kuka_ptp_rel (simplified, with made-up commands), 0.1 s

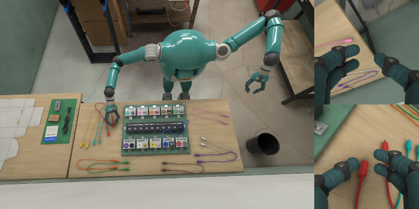R joints -7 56 31 108 66 -44 52, 461 -559 862, 81 1 -58, 32 -84 44, 20, tips 0 -20 145, 12 18 146, -12 18 146. L joints 82 141 -55 134 -62 63 79, 329 415 1057, 35 -2 -94, 50 85 17, 20, tips 0 19 145, 12 -18 147, -12 -18 147. Torso joints 433. Base. Camera 766 -232 1951, -38 1 -93, 4 100 -1

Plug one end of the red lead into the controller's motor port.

R: GRIP(20.8)
L: PTP_REL {A1 0.03, A2 0.03, A3 0.04, A4 0.00, A5 0.05, A6 0.05, A7 -0.01}
L: GRIP(19.7)
